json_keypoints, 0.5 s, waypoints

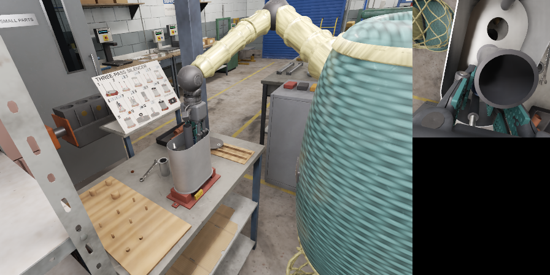R 549 -257 209, 0 2 -100, 97 -26 -1, 29. Base. Camera 240 414 627, 32 -81 -49, -94 -33 -7
{"arm": {"points": [549.9, -258.6, 329.2, 525.8, -250.2, 209.5, 572.8, -262.9, 209.0]}, "base": [0.0, 0.0, 0.000]}

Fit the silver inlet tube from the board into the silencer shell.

{"arm": {"points": [550.7, -258.9, 339.6, 519.2, -248.6, 219.9, 580.8, -265.2, 219.3]}}
